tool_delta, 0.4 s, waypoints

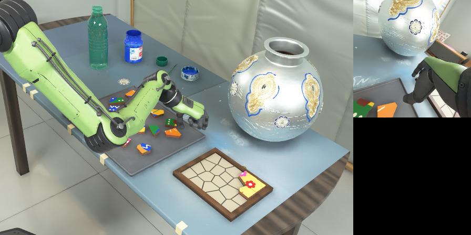R 123 859 1166, 13 98 15, 99 -11 -11, 38, tips 15 10 125, 15 83 125, 6 43 74, -10 40 66. Base. Camera 932, 5 58 81, 100 -8 0

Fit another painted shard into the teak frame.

R607384521517518465499t500500500i500500500m500500500r500500499 B500500500
